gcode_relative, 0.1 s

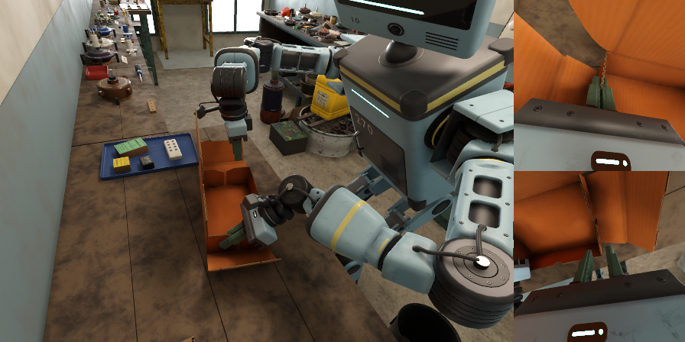R 530 -39 122, -10 1 -99, -8 -100 -1, 24. L 613 189 39, 76 -6 -64, -8 -100 0, 2. Base. Camera 688 560 574, -27 -72 -64, -95 29 7

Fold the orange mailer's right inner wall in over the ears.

T1 G91 G1 X7.2 Y-26.9 Z2.0 A2.0 B-1.7 C0.0 S24.0
T2 G91 G1 X0.0 Y0.0 Z0.0 A0.0 B0.0 C0.0 S0.4
